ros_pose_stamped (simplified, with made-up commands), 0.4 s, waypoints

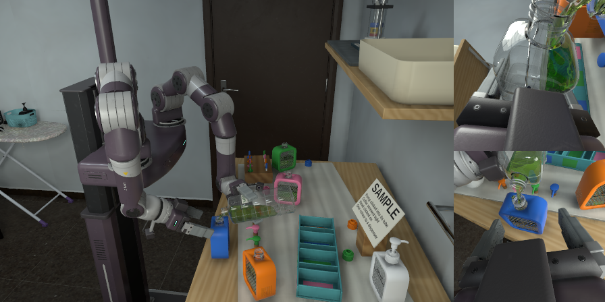R 286 -233 136, 72 44 -54, 52 -85 0, 94. L 437 -185 169, 53 -84 8, 20 3 -98, 72. Base. Camera 518 -1069 742, -16 90 -40, 99 17 -3
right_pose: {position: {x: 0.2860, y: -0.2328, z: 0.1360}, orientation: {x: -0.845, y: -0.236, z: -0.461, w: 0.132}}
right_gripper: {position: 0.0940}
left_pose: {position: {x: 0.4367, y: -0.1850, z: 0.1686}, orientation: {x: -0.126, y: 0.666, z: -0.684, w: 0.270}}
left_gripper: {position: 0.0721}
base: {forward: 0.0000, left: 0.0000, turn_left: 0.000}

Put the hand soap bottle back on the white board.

right_pose: {position: {x: 0.2859, y: -0.2330, z: 0.1360}, orientation: {x: -0.845, y: -0.236, z: -0.461, w: 0.132}}
left_pose: {position: {x: 0.4366, y: -0.1851, z: 0.1691}, orientation: {x: -0.123, y: 0.666, z: -0.683, w: 0.273}}
left_gripper: {position: 0.0633}
